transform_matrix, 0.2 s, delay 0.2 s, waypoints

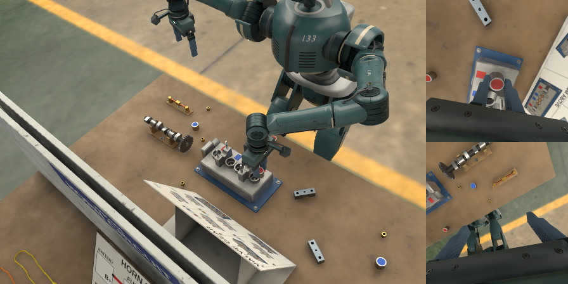R 329 -319 314, 0 0 -100, -29 -96 0, 110. L 514 149 130, 1 -1 -100, 100 4 1, 27. Base. Camera 1056 628 1141, -41 -51 -76, -66 73 -14
right matrix: 0.956 -0.292 0.003 0.329 -0.292 -0.956 0.000 -0.319 0.003 -0.001 -1.000 0.314; gripper: 0.110
left matrix: -0.043 0.999 0.007 0.514 0.999 0.043 -0.009 0.149 -0.010 0.007 -1.000 0.130; gripper: 0.027
base: 0.000 0.000 0.000

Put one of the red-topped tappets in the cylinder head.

right matrix: 0.956 -0.292 0.003 0.329 -0.292 -0.956 0.001 -0.319 0.003 -0.002 -1.000 0.314
left matrix: -0.017 1.000 0.007 0.522 1.000 0.017 -0.010 0.125 -0.010 0.007 -1.000 0.121; gripper: 0.000
base: -0.001 0.000 0.000
